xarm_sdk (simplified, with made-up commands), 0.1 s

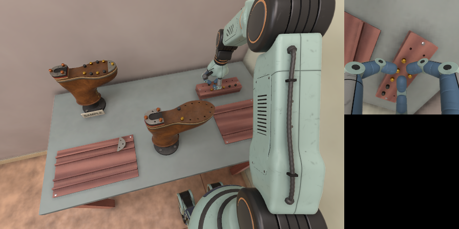R 524 -141 99, -1 1 -100, 100 -4 -1, 18, tips 0 -17 133, 15 9 133, -14 8 133. Base. Head -14 60. Camera 38 194 747, 49 -12 -86, -24 -97 0
arm.set_servo_cartesian([524.5, -141.2, 99.4, -179.4, -0.6, 87.7])
arm.set_gripper_position(105)
arm.move_thumb(0.0, -17.0, 132.7)
arm.move_index(14.6, 8.7, 132.8)
arm.move_middle(-14.2, 8.2, 132.8)
base.move(0.0, 0.0, 0.0)
head.move(-14.1, 59.8)

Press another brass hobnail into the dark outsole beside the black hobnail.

arm.set_servo_cartesian([535.5, -151.2, 73.4, -179.9, -0.5, 89.7])
arm.move_thumb(0.0, -16.6, 132.9)
arm.move_index(14.8, 8.8, 132.9)
arm.move_middle(-14.4, 8.4, 132.9)
base.move(-0.1, 0.0, 0.0)
